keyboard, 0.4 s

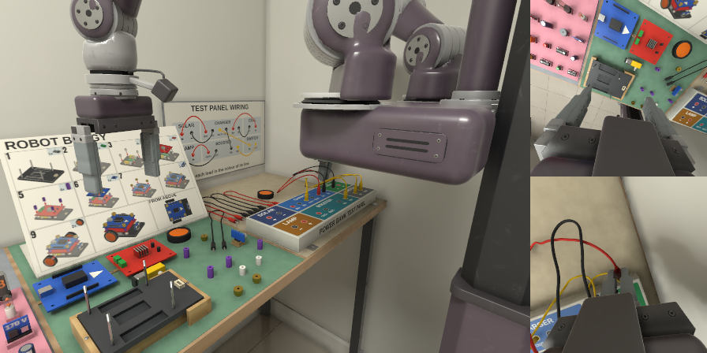R 227 300 1063, -7 98 19, 79 -6 61, 11. L -221 125 437, -1 100 0, 47 0 88, 94. Base. Camera 358, 0 27 96, 100 -1 0

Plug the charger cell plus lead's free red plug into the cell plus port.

R> d6 r5 s6 e1 x2
